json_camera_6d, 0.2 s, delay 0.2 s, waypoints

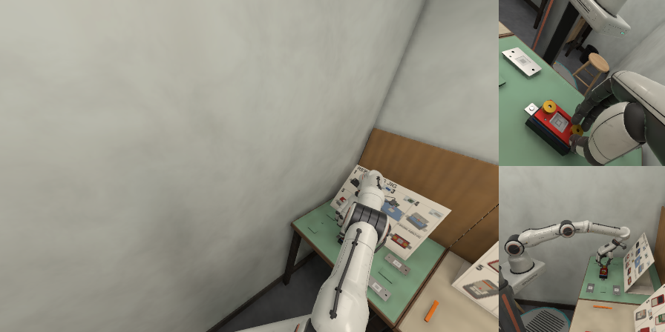R 496 341 880, -2 85 52, -74 34 -58, 15, tips 22 48 175, 34 85 178, 9 84 178, -14 61 79, -31 59 72. Base. Camera 840, 0 -83 -56
{"arm": {"position": [0.496, 0.341, 0.880], "rotation": [0.670, 0.403, -0.623, -0.742, 0.336, -0.581], "gripper": 0.015, "thumb": [0.022, 0.048, 0.175], "index": [0.034, 0.085, 0.178], "middle": [0.009, 0.084, 0.178], "ring": [-0.014, 0.061, 0.079], "little": [-0.031, 0.059, 0.072]}, "base": [0.000, 0.000, 0.000]}

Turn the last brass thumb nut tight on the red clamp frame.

{"arm": {"position": [0.497, 0.342, 0.879], "rotation": [0.379, 0.515, -0.769, -0.925, 0.174, -0.339], "gripper": 0.017, "thumb": [0.022, 0.047, 0.175], "index": [0.034, 0.086, 0.178], "middle": [0.009, 0.085, 0.178], "ring": [-0.014, 0.061, 0.080], "little": [-0.030, 0.059, 0.073]}, "base": [0.000, 0.000, 0.000]}
